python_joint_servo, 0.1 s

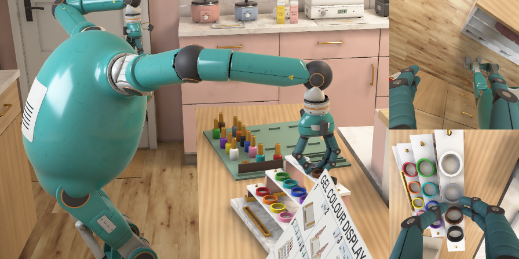R joints 80 112 -79 57 119 -82 -27, 347 -737 149, 3 1 -100, 99 -15 3, 24, tips 0 -21 145, 12 18 145, -12 22 146. L joints 121 125 -75 143 -60 95 -44, 265 350 218, 0 0 -100, 0 -100 0, 126, tips 0 75 145, 12 -74 147, -12 -74 147. Torso joints 414. Base. Camera -465 -1842 750, 38 86 -34, 91 -42 -4
right.servo_j([1.394, 1.959, -1.374, 0.998, 2.070, -1.439, -0.469])
right.gripper.move(0.024)
right.move_thumb(0.000, -0.021, 0.145)
right.move_index(0.012, 0.018, 0.145)
right.move_middle(-0.012, 0.022, 0.146)
left.servo_j([2.112, 2.178, -1.301, 2.488, -1.053, 1.667, -0.766])
left.gripper.move(0.126)
left.move_thumb(0.000, 0.075, 0.145)
left.move_index(0.012, -0.074, 0.147)
left.move_middle(-0.012, -0.074, 0.147)
torso.move(0.414)
base.move(0.000, 0.000, 0.000)

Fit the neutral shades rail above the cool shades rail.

right.servo_j([1.392, 1.957, -1.375, 0.998, 2.072, -1.437, -0.468])
right.gripper.move(0.009)
right.move_thumb(0.000, 0.000, 0.136)
right.move_index(0.012, 0.005, 0.140)
right.move_middle(-0.012, 0.005, 0.140)
left.servo_j([2.112, 2.176, -1.301, 2.488, -1.052, 1.667, -0.765])
